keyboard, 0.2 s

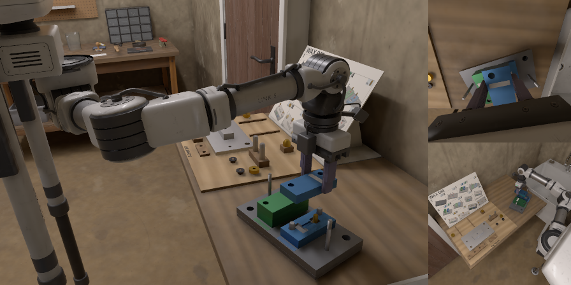R 192 395 622, 0 100 0, 48 0 -88, 50. Base. Camera 519, -2 43 90, 100 5 0

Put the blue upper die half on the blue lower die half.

> a3 f16 s21 q3 x10
